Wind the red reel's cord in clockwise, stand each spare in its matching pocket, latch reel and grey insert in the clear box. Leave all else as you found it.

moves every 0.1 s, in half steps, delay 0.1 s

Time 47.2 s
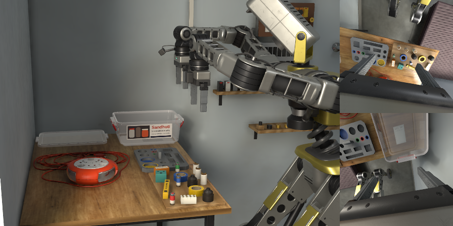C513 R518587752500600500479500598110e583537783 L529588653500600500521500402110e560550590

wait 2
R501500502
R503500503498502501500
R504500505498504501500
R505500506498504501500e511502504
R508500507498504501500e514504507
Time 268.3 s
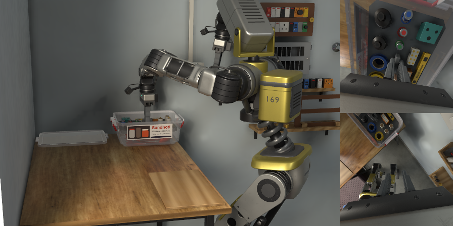C513 R553570756484599504526501597030e606540806 L481627756500600500479500598011e494554688

L498500501500500500515
hold
hold
hold
L502486499
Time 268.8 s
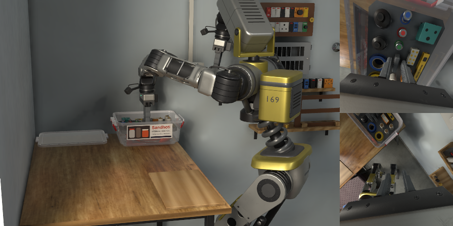C513 R553570756484599504526501597030e606540806 L481627757500600500479500598026e494555688

L500460500
L492438488502498499503
L481430469503494497500
L466446441505488491506
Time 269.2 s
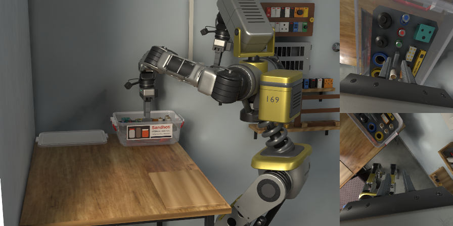C513 R553570756484599504526501597030e606540806 L481622757500600500479500598028e494550686

L449474413508484488500
L439496394509480485507e449486389
L434502389508480483500e458494389
L436502388508480483506
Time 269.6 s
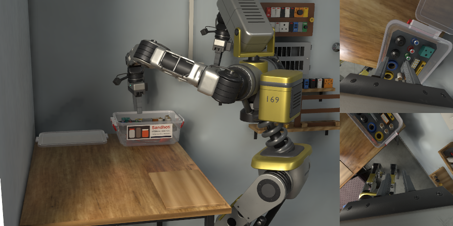C513 R553570756484599504526501597030e606540806 L471613739508600506467497594042e485544667

L436500388508480483500
L434500389509480485507
L435500391509480485500
L435502391508480483507
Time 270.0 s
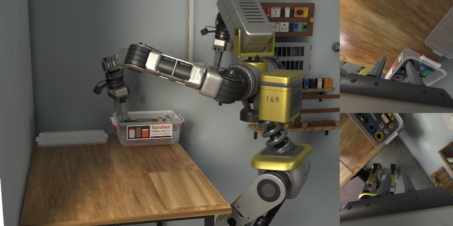C513 R553570756483599504526501597030e606540806 L457613715518597514453496588055e479546644

L435502391508480483500
L435500391509480485506
L433498392509480485500
L436500393509480485506
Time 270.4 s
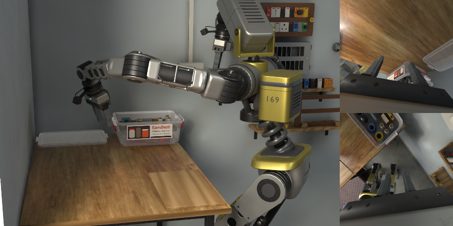C513 R553570756484599504526501597030e606540806 L445613695526594523442496581068e479552628

L437502395507480486500
L444500407505482487504
L455500426506486489500
L470500454504492494500
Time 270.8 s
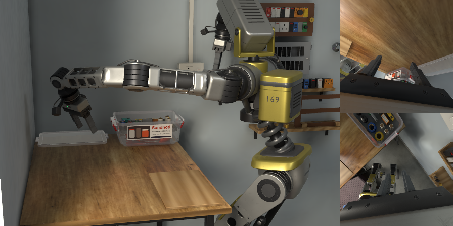C513 R553570756484599504526501597030e606540806 L430613670532588534429499570078e479558624

L486500480
L497500497
hold
hold
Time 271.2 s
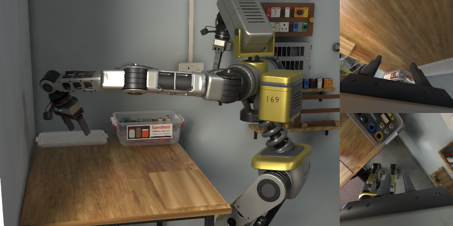C513 R553570756484599504526501597030e606540806 L426613664533587537426500568078e478561627

B500500503
B500500512
B500500525
L499500498 B500500538
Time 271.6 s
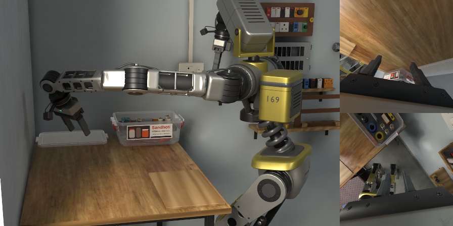C513 R552570755483599504524501597030e604540806 L426613662533587537426500567078e478561625

R499500498 L500500496 B500500550
B500500559
B500500567
L500500500 B500500573
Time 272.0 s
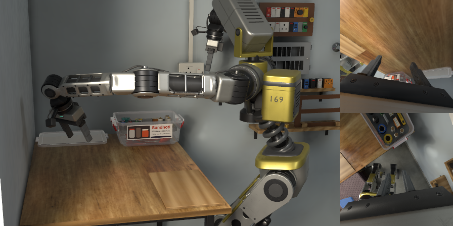C513 R543570749483599501511501599030e587540807 L431613639527587541417500556078e488561610

B500500577
R499500498 B500500577
B500500576
L500500500 B500500572
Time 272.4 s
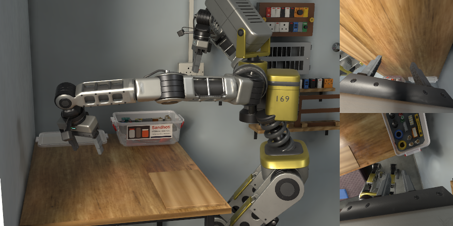C513 R529570737483599498488501599030e559540803 L444613605517587546407500536078e506561589

B500500565
B500500557
R499500503 B500500547
B500500535
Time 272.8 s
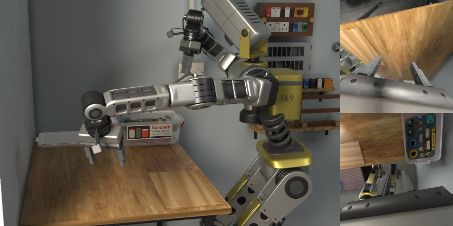C513 R519570724484599494469501595030e536540795 L463613578508587549401500517078e526561575

R501500502 L499500503 B500500522
hold
R501500502 L497500503 B500500497
B501500488
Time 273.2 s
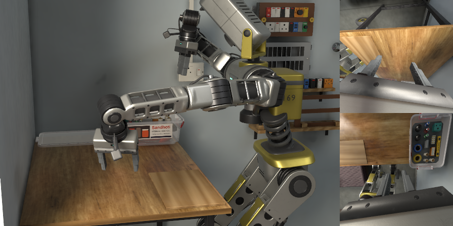C513 R516570719485599493462500593030e528540791 L471613569504587549400500510078e534561570

B502500480
B503500472
L498500501 B503500463
R501500502 B504500456
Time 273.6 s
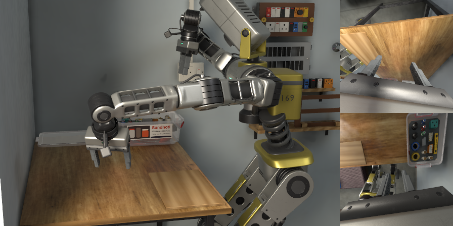C513 R518570723484599494467500595030e533540794 L463613576507587549401500515078e527561574

L499500503 B504500449
B505500443
B505499437
B506499431
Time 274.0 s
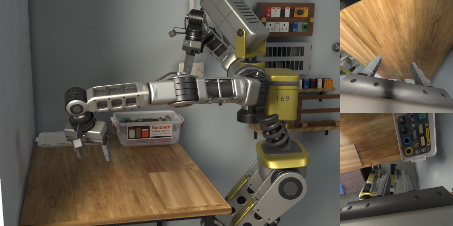C513 R523570733483599496482501598030e549540801 L447613596514587547404500530078e510561584

L499498503 B506499426
B507500423
B507500420
B507500417
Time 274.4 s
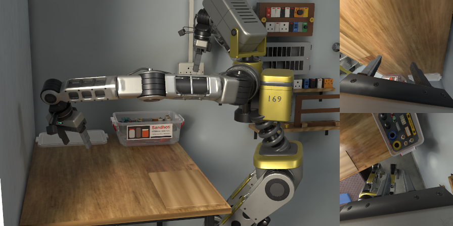C513 R533570746483599500503501600030e572540807 L429613629524587543413500549078e488561604

B507499416
B507499416
B507499416
B507500417
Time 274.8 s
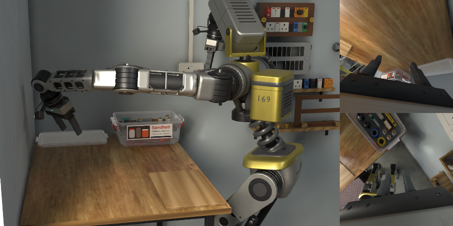C513 R547570758484599504528501596030e600540808 L418613670534587536428500569078e469561631

B507500419
B507500422
B506499425
B506499430
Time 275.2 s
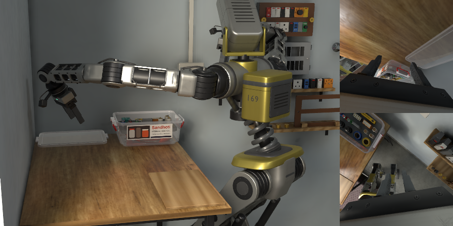C513 R561570765485599508547501588030e627540801 L416613706541587528444500583078e457561662

B505499435
L499500498 B505500441
B504500448
B504500455
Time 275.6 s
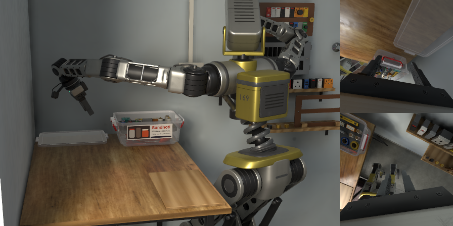C513 R578570770487599511566501575030e647540791 L423613744546587518464500593078e453561688

B503500462
L499500498 B503500469
B502500477
B501500486
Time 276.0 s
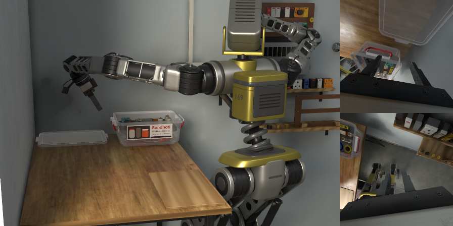C513 R587570770488599512574501567030e658540784 L430613763548587512475500597078e453561704

R498500501 L499500498
hold
hold
hold
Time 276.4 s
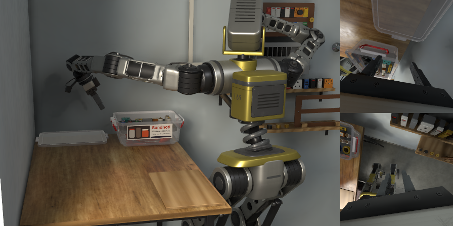C513 R589570770489599513576501565030e660540782 L432613766548587511478500597078e453561706

L500500500
hold
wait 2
L503522501
L505544502
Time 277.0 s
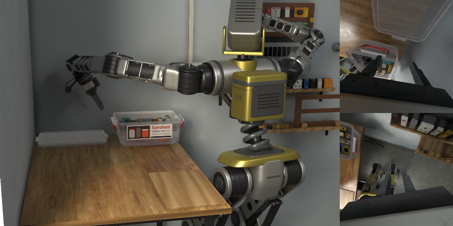C513 R589570770489599512576501565030e660540782 L432613766548587511478500597078e453561706

L505564502
L505572502
L508578503
L508574503
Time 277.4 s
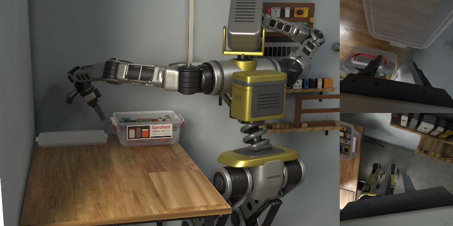C513 R589570770489599512576501565030e660540782 L433627767548587511478500597078e453566707

L506562504499500498500
L503548503
L503528501
hold
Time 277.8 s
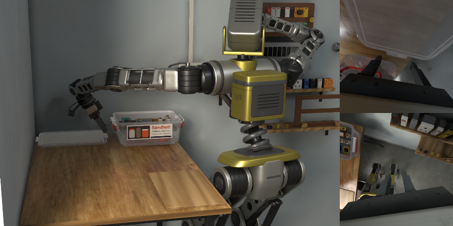C513 R589570770489599512576501565030e660540782 L434639767549586511478501598078e455574710

hold
hold
hold
L505508502502502499500
L510516502503504501500
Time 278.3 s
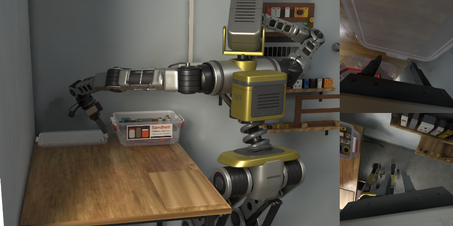C513 R589570770489599512576501565030e660540782 L434640767549587511478500597078e455574710

L514524502
L514526502
L512522503
L508514503
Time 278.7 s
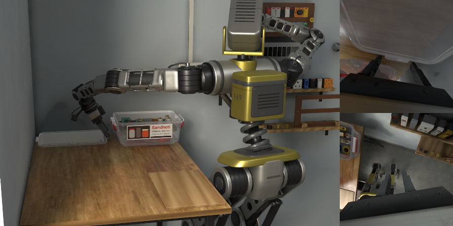C513 R589570770489599512576501565030e660540782 L437644768549587511480499598078e454576709

L504506500
L502502499
hold
L500500500500500500472
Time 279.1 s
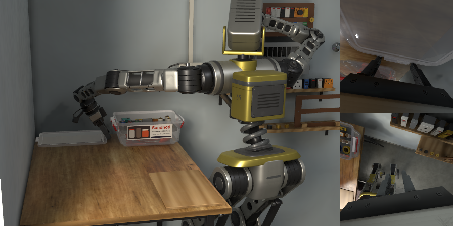C513 R589570770489599512576501565030e660540782 L438646768549587511480499598078e454576708

hold
hold
hold
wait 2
L496472500497500508500
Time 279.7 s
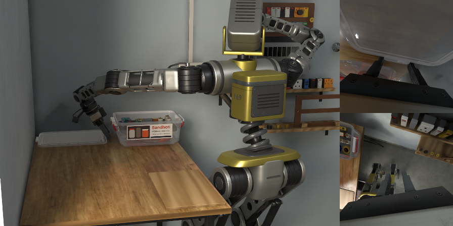C513 R589570770489599512576501565030e660540782 L438646768549587511480499598065e454576708

L493444499494500516500
L488420497493500527500
L485410496493500534500
L490398498496500524500e497426473
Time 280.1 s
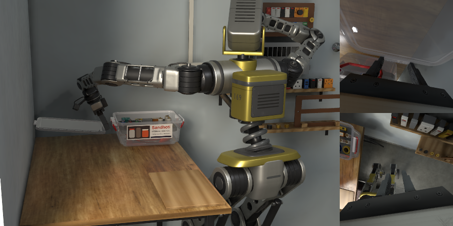C513 R589570770489599512576501565030e660540782 L437636768539592508479500598065e452567704

L502390499
L526394499499500498500
L556408497500500496500
L594444495500500491500
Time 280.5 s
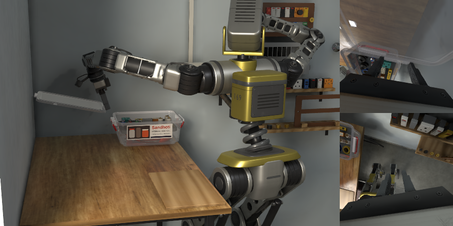C513 R589570770489599512576501565030e660540782 L439612767530595507479500598065e451554699

L625476494501502488500
L638496494503502488500
L643498495503500488500e497492475
L644500494502500486500e500490491
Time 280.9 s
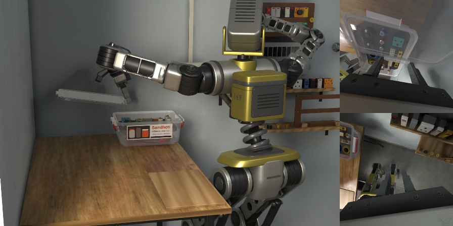C513 R589570770489599512576501565030e660540782 L461607766535593508479500598065e450550691

L642500493502500486500e502492499
L638500494502500486500e504492509
L629498494503500488500
L608498495502500490500
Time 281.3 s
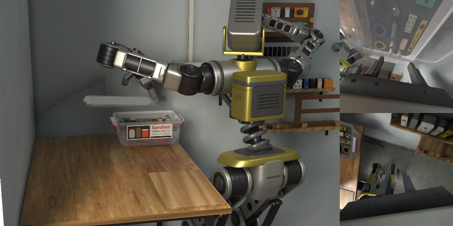C513 R589570770489599512576501565030e660540782 L494606764545589509479500598065e451548690

L582500498501500493500
L546500499
hold
hold
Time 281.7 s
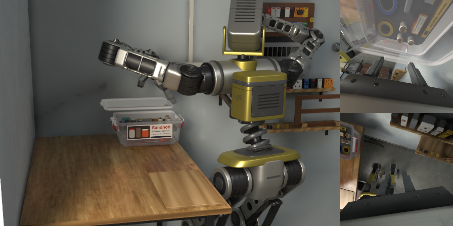C513 R589570770489599512576501565030e660540782 L509606764549587510479500598065e452547693

hold
L499500503500500500500
hold
L500500500
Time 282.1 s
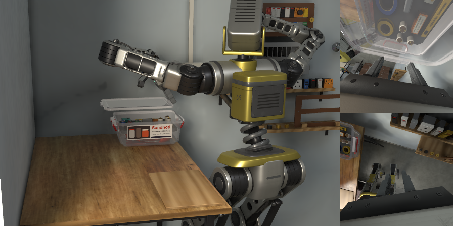C513 R589570770489599512576501565030e660540782 L509606764549587510479500598065e452547693

hold
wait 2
L518514501
L536530501502500499500
L547540503502502499500
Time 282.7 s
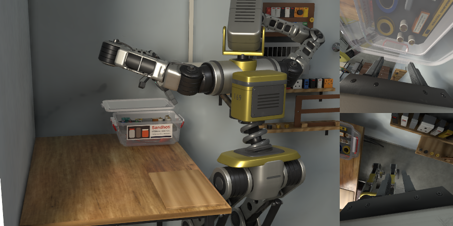C513 R589570770489599512576501565030e660540782 L510607764549586510479500598065e452547694

L546540503502502499500
L533536500
L518532501
L506526499
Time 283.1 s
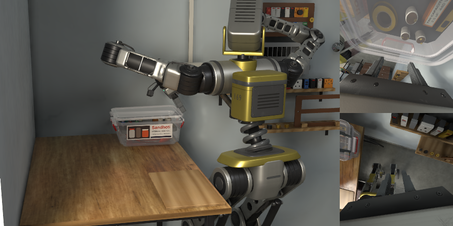C513 R589570770489599512576501565030e660540782 L519616764550586511480499598065e453549700

L502520499
L500516500
L500514500
L498508501
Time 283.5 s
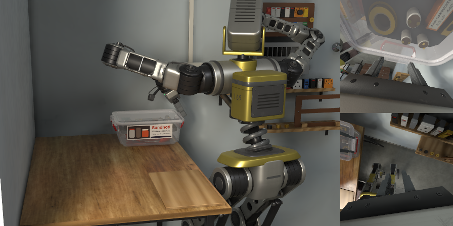C513 R589570770489599512576501565030e660540782 L520620764550586511480499598065e453550702

hold
hold
L500500500500500500500
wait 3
R474518496491522504508 L500500500500500500540
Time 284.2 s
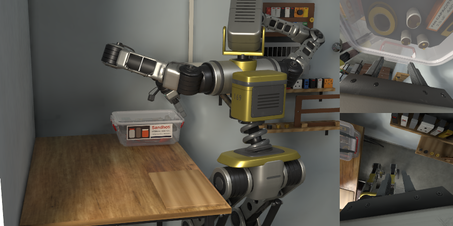C513 R589570770489599512576501565030e660540782 L520621764549586511480499598065e453550702

R448536493481546506518 L500496500500500500540
R430548492476560506500 L496480500502500499527
R426550492475564507511 L486462498
R423552491474568510500 L451464489
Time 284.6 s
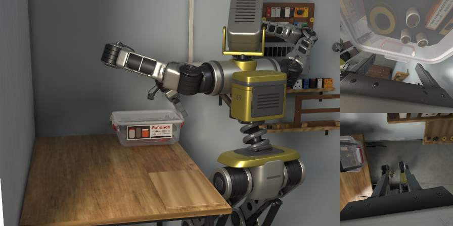C513 R580576769488599505591509541048e654539785 L520619764550586511480499598110e453550701

R422552492474568510510e456500520 L413480482
R421550490474568510500 L385492475497500499500
R422550492472568511510 L374498474
R421550494472568511500 L371500473
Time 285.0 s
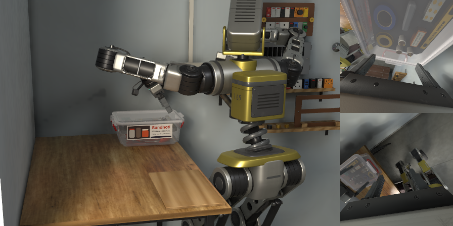C513 R561588767480598492597519484079e643539790 L500614760550586511480499598110e450552689

R421550494474568510510 L371500473
R420550493474568510500 L371500473
R421548494475566512510e452508511 L376500473e499506474
R435540497480554509500 L396500479
